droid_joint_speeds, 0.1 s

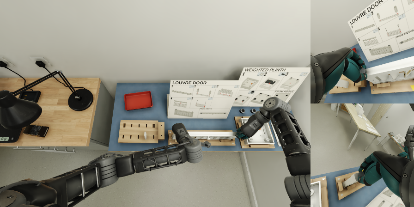R joints 47 38 -55 45 82 -102 -150, 483 -410 971, 1 1 -100, -86 50 -1, 13, tips 14 33 124, 23 61 125, 6 61 124, -10 43 56. L joints 14 -5 -63 86 -27 -99 91, 390 -74 970, 0 0 -100, -84 -54 0, 14, tips 15 -31 124, 24 -60 125, 7 -61 125, -10 -43 56. Torso joints 592. Base. Head 16 67. Camera 216 16 1732, 38 10 -92, 27 -96 0

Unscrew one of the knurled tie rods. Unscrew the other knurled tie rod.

[0.04, -0.02, -0.16, 0.08, -0.17, -0.11, -0.33, 1.00, 0.000, 0.000, 0.000, 0.000, 0.000, 0.000, 0.000, 0.000, 0.000, 0.000, 0.000, 0.000, 0.14, -0.12, -0.03, -0.20, 0.16, -0.30, 0.44, 1.00, 0.000, 0.000, 0.000, 0.000, 0.000, 0.000, 0.000, 0.000, 0.000, 0.000, 0.000, 0.000, -0.003, 0.000, 0.000, 0.00, 0.00, 0.00]
